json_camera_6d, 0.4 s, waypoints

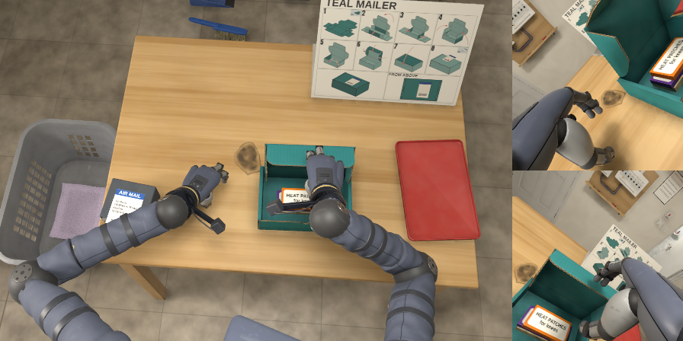R 127 14 1208, 1 15 99, 4 -99 15, 66, tips 15 6 125, 24 86 125, 6 87 126, -10 40 66, -21 39 60. L -104 51 1356, 9 24 97, -45 87 -18, 55, tips 15 -12 124, 24 -81 125, 6 -82 125, -10 -40 66, -22 -39 60. Base. Camera 2124, -1 -39 -92
{"right": {"position": [0.127, 0.014, 1.208], "rotation": [-0.999, -0.040, 0.020, 0.043, -0.988, 0.149], "gripper": 0.066, "thumb": [0.015, 0.006, 0.125], "index": [0.024, 0.086, 0.125], "middle": [0.006, 0.087, 0.126], "ring": [-0.010, 0.040, 0.066], "little": [-0.021, 0.039, 0.060]}, "left": {"position": [-0.104, 0.051, 1.356], "rotation": [0.889, 0.420, -0.185, -0.451, 0.874, -0.181], "gripper": 0.055, "thumb": [0.015, -0.012, 0.124], "index": [0.024, -0.081, 0.125], "middle": [0.006, -0.082, 0.125], "ring": [-0.010, -0.040, 0.066], "little": [-0.022, -0.039, 0.060]}, "base": [0.000, 0.000, 0.000]}

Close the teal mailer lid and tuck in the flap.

{"right": {"position": [0.131, -0.077, 1.239], "rotation": [-0.999, -0.040, 0.020, 0.043, -0.987, 0.158], "gripper": 0.066, "thumb": [0.015, 0.007, 0.125], "index": [0.024, 0.087, 0.125], "middle": [0.006, 0.088, 0.126], "ring": [-0.010, 0.040, 0.066], "little": [-0.021, 0.040, 0.059]}, "left": {"position": [-0.104, 0.050, 1.357], "rotation": [0.887, 0.422, -0.185, -0.454, 0.872, -0.185], "gripper": 0.054, "thumb": [0.015, -0.013, 0.124], "index": [0.024, -0.082, 0.125], "middle": [0.006, -0.082, 0.125], "ring": [-0.009, -0.040, 0.065], "little": [-0.021, -0.039, 0.060]}, "base": [0.000, 0.000, 0.000]}
